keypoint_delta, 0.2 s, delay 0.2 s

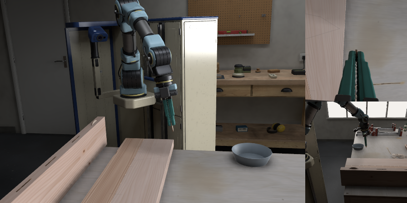R 56 354 1034, 14 98 -15, 97 -17 -15, 2. Camera 531, -1 25 97, 100 4 0

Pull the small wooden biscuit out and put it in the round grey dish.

R594523516517495483508494485
